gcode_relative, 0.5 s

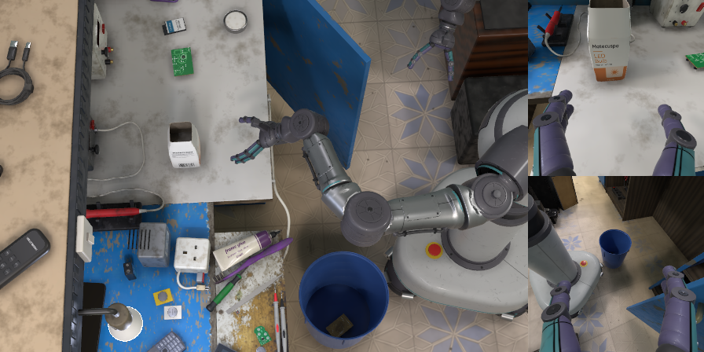R 310 -73 722, -26 74 -62, 88 45 17, 83, tips 0 -50 96, 8 49 97, -8 49 97. L 481 386 836, 67 50 -55, 58 -82 -3, 82, tips 0 47 96, 8 -46 97, -8 -46 97. Camera -49 838 2367, 27 -26 -93, -74 -67 -2

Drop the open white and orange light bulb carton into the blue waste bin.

T2 G91 G1 X29.1 Y27.6 Z11.7 A0.9 B-5.6 C4.0 S81.0
